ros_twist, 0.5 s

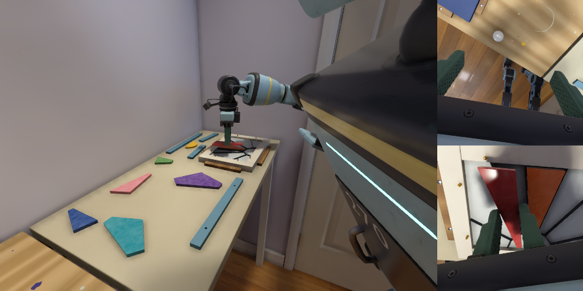R 338 -526 67, 0 1 -100, -4 -100 -1, 24. L 523 207 272, 0 0 -100, 0 -100 0, 110. Base. Camera 306 192 336, 9 -92 -37, -100 -9 -1

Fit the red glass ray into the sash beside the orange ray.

right_twist: {linear: {x: -0.009, y: -0.014, z: -0.035}, angular: {x: 0.00, y: 0.01, z: 0.02}}
right_gripper: {position: 0.019}
left_twist: {linear: {x: 0.000, y: 0.000, z: 0.000}, angular: {x: 0.00, y: 0.00, z: 0.00}}
left_gripper: {position: 0.110}
cmd_vel: {linear: {x: 0.000, y: 0.000}, angular: {z: 0.000}}
